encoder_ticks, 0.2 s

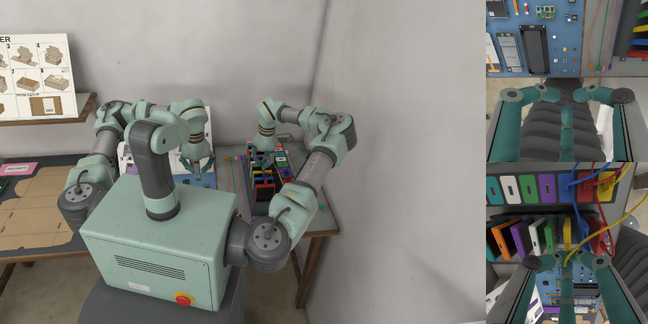R joints 107 25 -114 87 -99 86 44, 557 -128 207, 2 3 -100, -98 21 -2, 0, tips 0 -7 146, 7 4 146, -5 3 146. L joints 91 23 -75 122 -127 129 13, 376 64 270, 0 0 -100, 76 -65 0, 21, tips 0 19 132, 16 -9 133, -16 -9 132. Torso joints 422. Base. Camera -352 -247 1002, 74 16 -66, 23 -97 2
3260,2329,749,3035,924,3022,2546,0,0,-7,146,7,4,146,-5,3,146,3088,2314,1199,3436,602,3518,2191,21,0,19,132,16,-9,133,-16,-9,132,422,0,0,2048

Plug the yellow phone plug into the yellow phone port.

3246,2329,751,3033,920,3010,2558,0,0,-3,144,1,0,143,1,-1,142,3088,2314,1198,3435,602,3518,2190,21,0,19,132,16,-10,132,-16,-9,132,422,0,0,2048
